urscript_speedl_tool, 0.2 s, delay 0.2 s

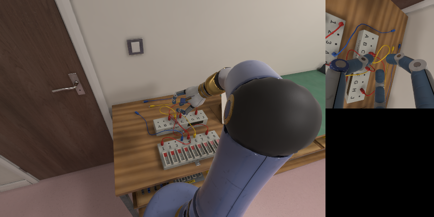R 73 455 495, -55 77 33, -1 -40 92, 27, tips 0 -21 147, 18 11 147, -18 11 147. Base. Head -15 44. Camera 1509, 0 69 72, 100 0 0

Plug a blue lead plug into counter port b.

speedl(in_tool([0.078, 0.056, 0.088, -0.06, 0.10, 1.06]), a=5)
rq_move(207)
set_thumb([0.000, 0.000, 0.000])
set_index([0.000, 0.000, 0.000])
set_middle([0.000, 0.000, 0.000])
set_base([0.000, 0.000, 0.00])
set_head([0.00, 0.00])
